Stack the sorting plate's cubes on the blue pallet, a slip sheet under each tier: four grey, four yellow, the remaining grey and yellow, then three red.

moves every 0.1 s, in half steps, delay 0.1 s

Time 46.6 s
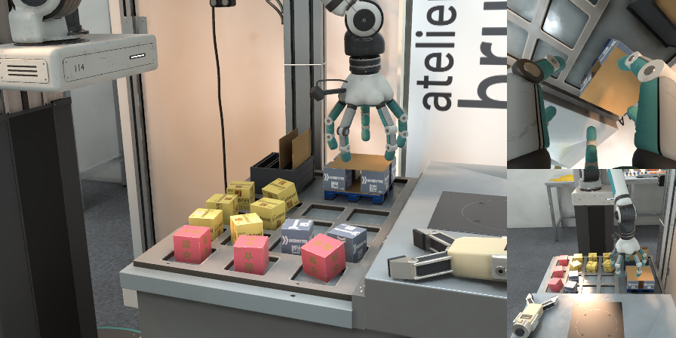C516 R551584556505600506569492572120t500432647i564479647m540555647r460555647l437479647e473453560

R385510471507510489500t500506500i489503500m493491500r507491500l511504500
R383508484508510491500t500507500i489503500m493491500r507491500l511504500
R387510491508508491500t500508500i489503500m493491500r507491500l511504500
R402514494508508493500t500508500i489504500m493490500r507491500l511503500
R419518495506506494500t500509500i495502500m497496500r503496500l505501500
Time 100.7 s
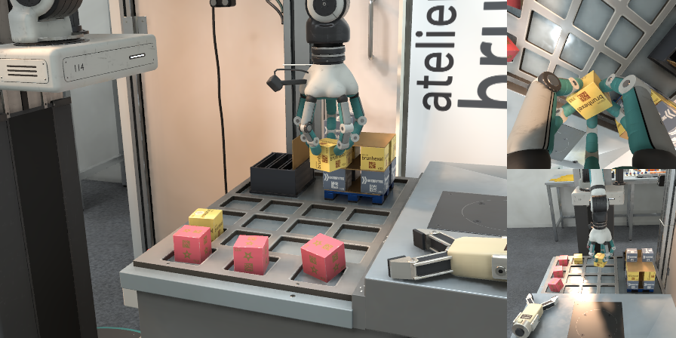C516 R535575535500600500571500570047t500467647i529491647m518525646r483525646l470491647e462442551

R564452576500470500500
R562454577500468500500t500510496i486503494m497491497r503490497l514503494
R564462576501468497500
R563488570502470499500
R556512562502474499500
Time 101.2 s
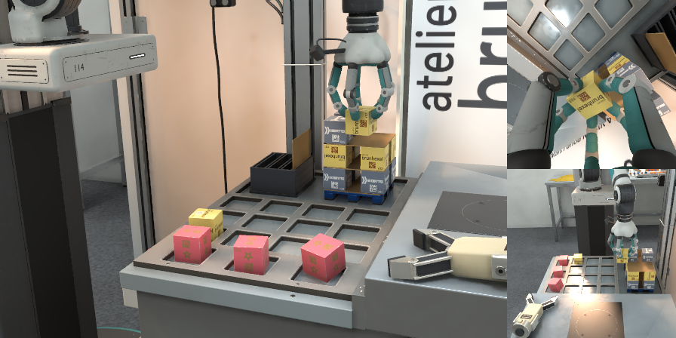C516 R551565553500600499551500586047t500467647i529491647m518525646r483525646l470491647e467445561

R533528539500484500500
R511528515499494498500
R500518500501498497500
hold
hold
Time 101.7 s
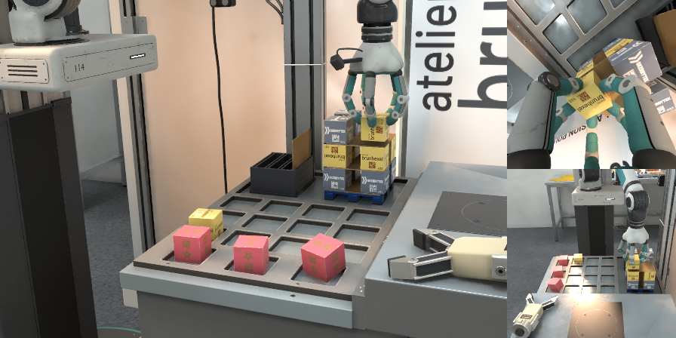C516 R559571562500600500539500592047t500467646i529491647m518525646r483525646l470491647e473453564

hold
R498504501t500507497i489503496m498493498r502492497l511503496
R499510503t500502499i496501499m499498499r501497499l504501499
R499510503500498500500t500499500i501500500m500501500r500501500l499500500
R498504501
R497500499m501500500r499501500
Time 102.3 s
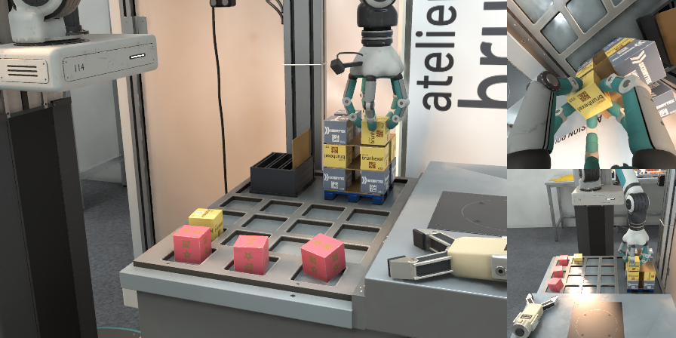C516 R560573562500600500538500592049t500466647i530491647m518526646r482526646l469491647e474454565

R497496499t500499500i501500500m501500500l499500500
R497482499t500497500i503499500m502502500r498502500l497499500
R494464497t500493500i508497500m505506500r495505500l492497500
R471448486t500493499i509496499m506507500r494506500
R445444472500498500500t500496499
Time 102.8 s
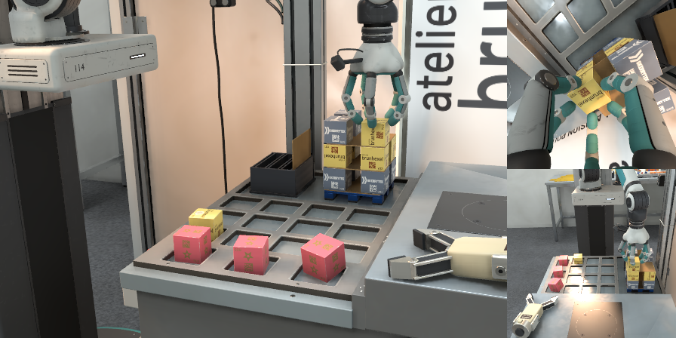C516 R559570562500600500538500592056t500462647i534490647m520529646r480529646l466490647e472452565

R422466459500496500500t500499500i503498500
R408496451m501501500
R401518448500496500500
R402524450l500499500
R402526450498496501500
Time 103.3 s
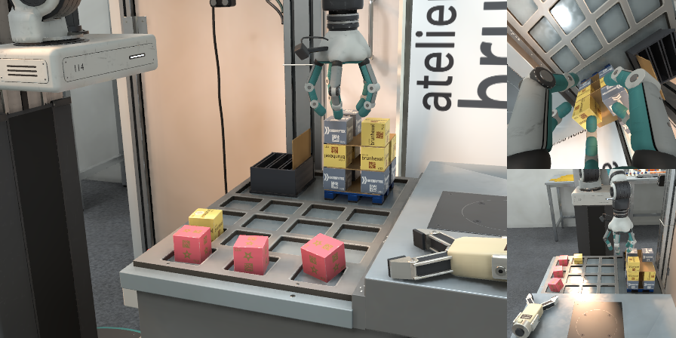C516 R539564552501600500536500593068t500458647i540487647m524534646r476534646l460488647e460437560

R402524450499496503500
R402524450
R402524450500496500500
R402526450
R402526450498496501500
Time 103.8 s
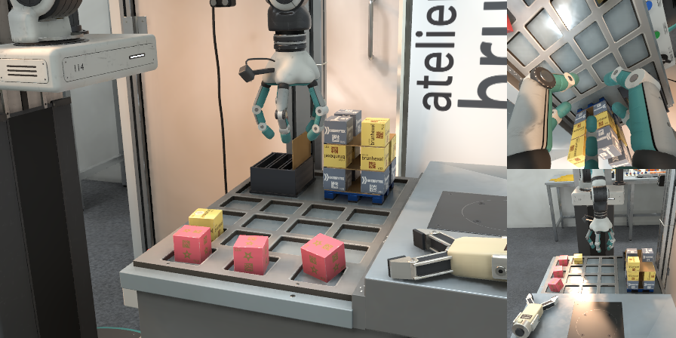C516 R516571540500600500533500594068t500458647i540487647m524534646r476534646l461487647e450430554

R402526450498496501500
R402526450
R405532450500498500500
R410542455500496500500
R423560461499496503500
